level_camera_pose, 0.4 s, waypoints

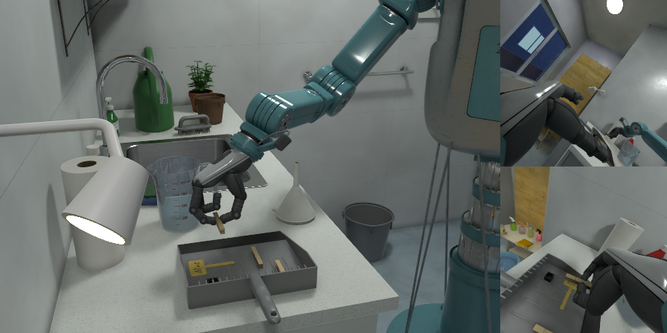R -63 383 695, 2 95 -33, -98 -5 -19, 0, tips 18 35 106, 19 54 108, 6 44 67. L 479 272 642, -92 0 39, 38 25 89, 96, tips 15 12 123, 21 -106 124, 4 -106 125. Camera 460, 0 36 93, 100 1 0
R484596424502595467402495481000t500500500i500500500m500500500 L620568410408500539538525589096t500500500i500500500m500500500

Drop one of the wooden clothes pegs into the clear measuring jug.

R469577448491594467401490500000t501503499i501497498
